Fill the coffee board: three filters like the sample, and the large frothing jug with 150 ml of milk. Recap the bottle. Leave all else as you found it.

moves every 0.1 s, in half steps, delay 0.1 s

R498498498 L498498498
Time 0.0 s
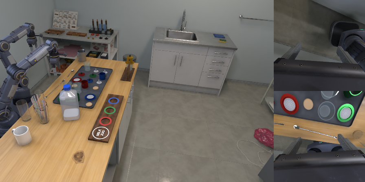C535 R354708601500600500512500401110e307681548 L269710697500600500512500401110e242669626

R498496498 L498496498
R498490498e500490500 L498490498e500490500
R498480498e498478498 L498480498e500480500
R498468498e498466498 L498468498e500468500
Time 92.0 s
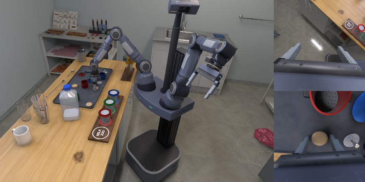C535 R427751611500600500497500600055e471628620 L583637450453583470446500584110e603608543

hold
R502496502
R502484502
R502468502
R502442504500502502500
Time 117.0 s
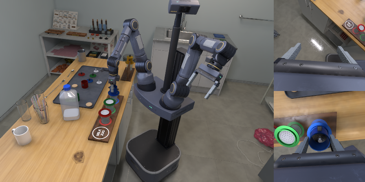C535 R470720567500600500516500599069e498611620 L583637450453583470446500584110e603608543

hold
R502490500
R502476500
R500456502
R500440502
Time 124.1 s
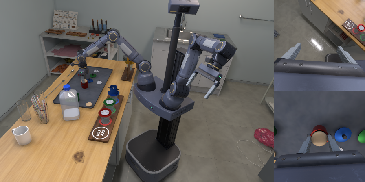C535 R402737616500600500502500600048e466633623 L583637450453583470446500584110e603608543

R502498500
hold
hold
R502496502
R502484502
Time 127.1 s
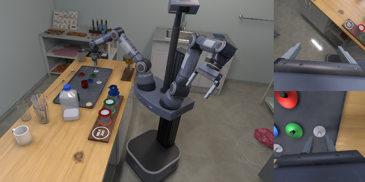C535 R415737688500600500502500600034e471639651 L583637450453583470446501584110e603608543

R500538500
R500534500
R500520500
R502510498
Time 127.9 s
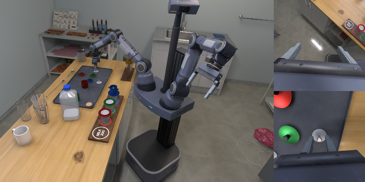C535 R415746688500600500502500600034e469644652 L583637450453583470446501584110e603608543

R502496498500500500500
hold
hold
hold
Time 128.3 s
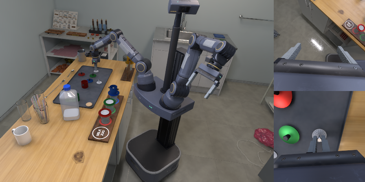C535 R415746688500600500502500600013e469643652 L583637450453583470446501584110e603608543

R502496500
R502484500500500500497
R500466498
R499450490
R499444476
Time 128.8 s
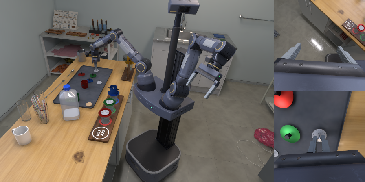C535 R415743688500600500502500600013e470642651 L583637450453583470446501584110e603608543

R492452445
R488468414
R484478397
R483478391
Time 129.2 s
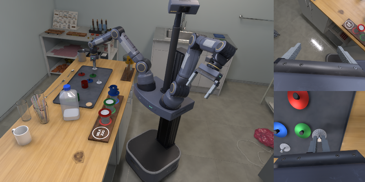C535 R413734678500600500502500600012e472635646 L583637450453583470446501584110e603608543

R483476393
R483476391
R483478391
R483478391e502488470
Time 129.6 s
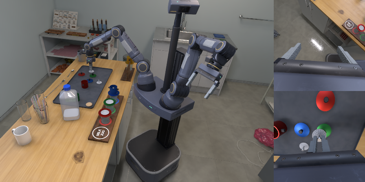C535 R409729656500600500502500600012e474630638 L583637450453583470446501584110e603608543

R485478393
R483478393
R483478393
R485480404
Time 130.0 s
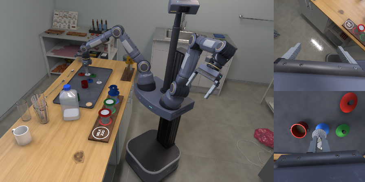C535 R405725633500600500502500600012e473628631 L583637450453583470446501584110e603608543

R489484426
R494488453
R499494478
hold
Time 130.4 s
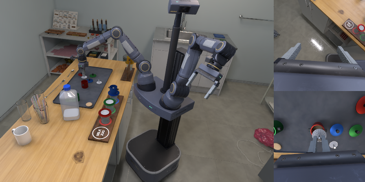C535 R402722617500600500502500600012e472628625 L583637450453583470446500584110e603608543

hold
R502498502
R502500502
R502514502
R502530500
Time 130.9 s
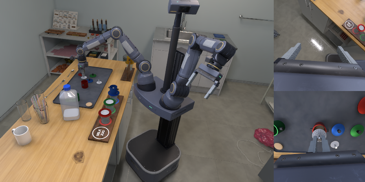C535 R402722616500600500502500600012e472628624 L583637450453583470446500584110e603608543

R502542500
R502546500
R502540502
R504534502
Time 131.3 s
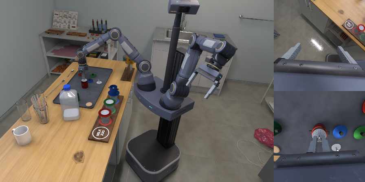C535 R402730616500600500502500600012e469631624 L583637450453583470446500584110e603608543

R504534500
R502536500
R502534500
R502530500500500500507
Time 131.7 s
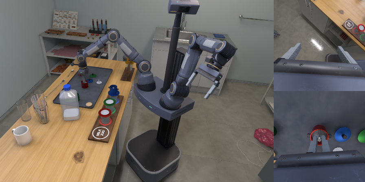C535 R402738616500600500502500600012e466634623 L583637450453583470446500584110e603608543

R502516500
hold
R502498500500500502500
R502496500
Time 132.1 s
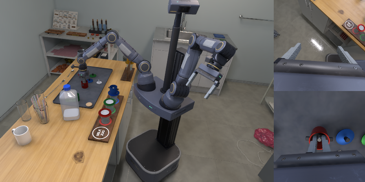C535 R402742616500600500502500600020e464636623 L583637450453583470446500584110e603608543

R502486500
R502474500
R502460500
R502450500500500500540
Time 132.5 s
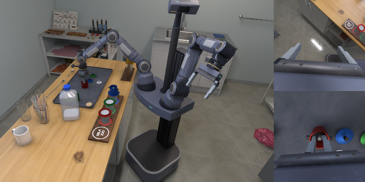C535 R402740616500600500502500600019e465635623 L583637450453583470446501584110e603608543

R502454502500500500540
R502466502500500500540
R502482500500500500540
R502494500500500500540
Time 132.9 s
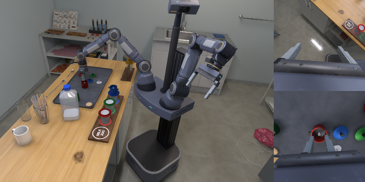C535 R402731616500600500502500600038e468631624 L583637450453583470446500584110e603608543

hold
hold
hold
hold
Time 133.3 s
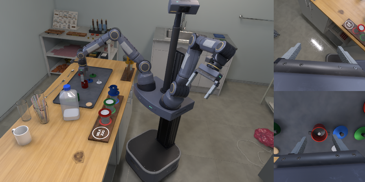C535 R402731616500600500502500600078e469631624 L583637450453583470446500584110e603608543

R502510500
R504522500
R504534500
R502538502
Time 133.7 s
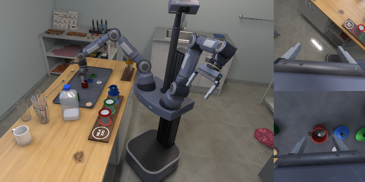C535 R402734616500600500502500600078e468632624 L583637450453583470446500584110e603608543

R502534502
R502524500
hold
R502502500
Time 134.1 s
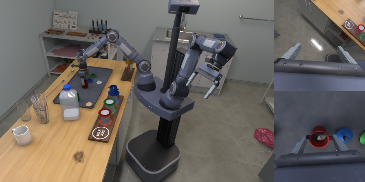C535 R402740616500600500502500600078e465635623 L583637450453583470446500584110e603608543

R502500500500500500475
hold
hold
hold
hold
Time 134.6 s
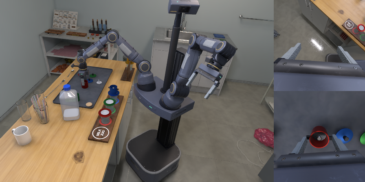C535 R402740616500600500502500600068e465635623 L583637450453583470446500584110e603608543

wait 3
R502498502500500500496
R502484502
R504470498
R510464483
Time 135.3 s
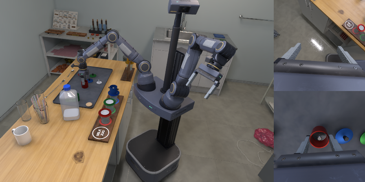C535 R402740617500600500502500600057e465634623 L583637450453583470446500584110e603608543

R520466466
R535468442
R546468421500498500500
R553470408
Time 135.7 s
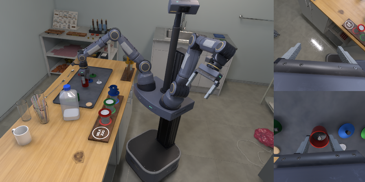C535 R406733610500600500502500600058e470630621 L583637450453583470446501584110e603608543

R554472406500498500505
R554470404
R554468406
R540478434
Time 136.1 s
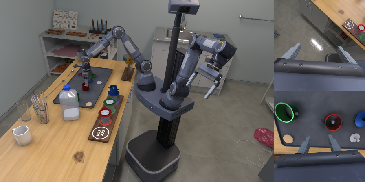C535 R416727590499600500500500600053e476624616 L583637450453583470446501584110e603608543

R519490472
hold
hold
R494502513500498500526
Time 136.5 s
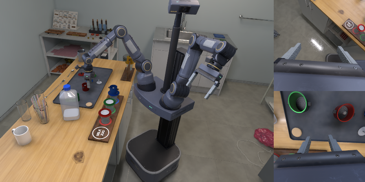C535 R421724582500600501500499600053e478622613 L583637450453583470446500584110e603608543

R485506528
R469512555500496500500
R457518575500494500500
R450522585500492500500
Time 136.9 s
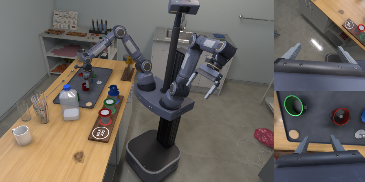C535 R418726587500600500499500600071e477623615 L583637450453583470446500584110e603608543

R450522583498492500500
R462516564498494500500
R477508544
R490502519
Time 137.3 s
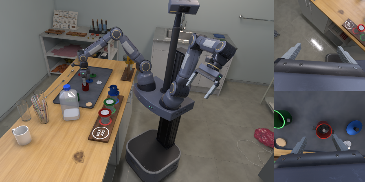C535 R408730603500600500494500600079e471628620 L583637450453583470446500584110e603608543

hold
hold
hold
R502510502
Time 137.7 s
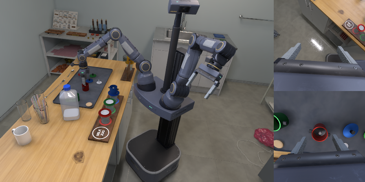C535 R406731605500600500493500600079e470629620 L583637450453583470446500584110e603608543

R502522502
R502534504
R500540504
R500536502
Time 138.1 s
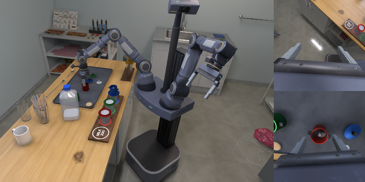C535 R406736606500600500493500600079e469631620 L583637450453583470446500584110e603608543

R502524500
hold
hold
R502500500
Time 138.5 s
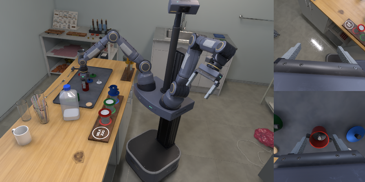C535 R406740606500600500493500600079e466633619 L583637450453583470446500584110e603608543

R502500500500498500474
hold
hold
hold
hold
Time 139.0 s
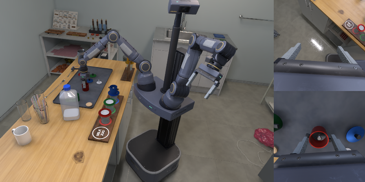C535 R406740606500600500492500600063e466633619 L583637450453583470446500584110e603608543

hold
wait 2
R502492502
R502478502
R505466493
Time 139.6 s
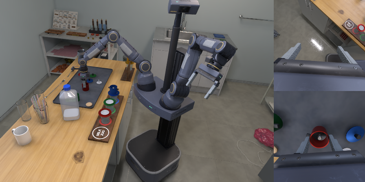C535 R406740606500600500492500600057e466633619 L583637450453583470446500584110e603608543

R515464476
R530466451
R543466429500498500500
R551466413
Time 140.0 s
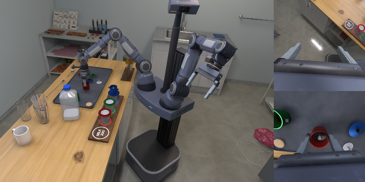C535 R410733599500600500492500600057e470629618 L583637450453583470446501584110e603608543

R555466408500496500500
R556466406
R555466408500498500500
R555466408500498500500
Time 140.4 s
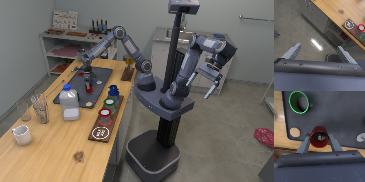C535 R421726580500600500490500600057e476624613 L583637450453583470446501584110e603608543

R555468408500496500500
R554468406
R553468408
R553466408498498500500
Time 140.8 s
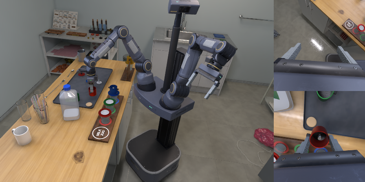C535 R432720561500600500488500599057e481621606 L583637450453583470446500584110e603608543

R555466408500496500500
R555468410500496500500
R555468408
R553466408498498500500
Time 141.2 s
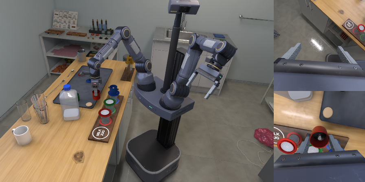C535 R443713541500600501486499599057e485620598 L583637450453583470446500584110e603608543

R553466408
R553466408500496500500
R553468410
R550472415
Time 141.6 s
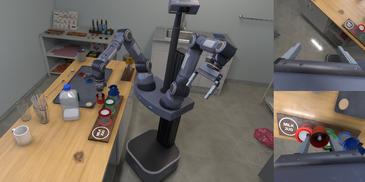C535 R452707524500600500485500599057e488621588 L583637450453583470446500584110e603608543

R543482429498498500500
R532496447
R517516472
R505520493
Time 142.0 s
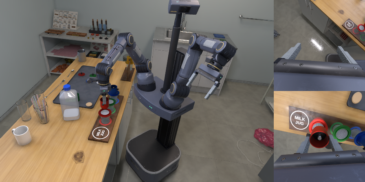C535 R462704508500600500483500599057e491624578 L583638449453583470446500584110e603608543

R500512502
hold
hold
hold
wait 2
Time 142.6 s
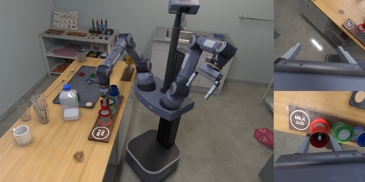C535 R462707507500600500483500599057e491625577 L583638450453583470446500584110e603608543

R499498506
hold
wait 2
R500514502
R498530502
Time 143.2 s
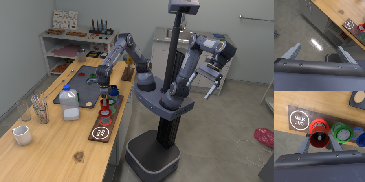C535 R462707508500600500483500599057e490625577 L583638450453583470446500584110e603608543

R498540504
R500538504
R502528502
R500520502500498500513
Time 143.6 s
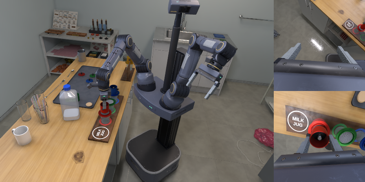C535 R461714508500600500483500599057e489626575 L583638449453583470446500584110e603608543

hold
hold
R502498502
R502496502
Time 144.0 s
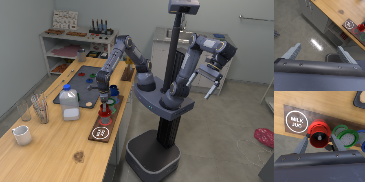C535 R461717508500600500482500598070e489627574 L583638450453583470446500584110e603608543

R502484502
R500466504
R499452510
R493448521500500500466
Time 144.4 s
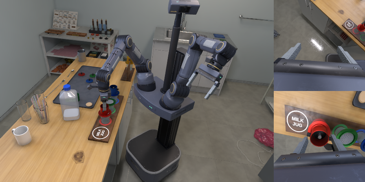C535 R461714508500600500482500598070e489626575 L583638449453583470446500584110e603608543

R482470548
R471500575
R463518594e482482564
R459522604
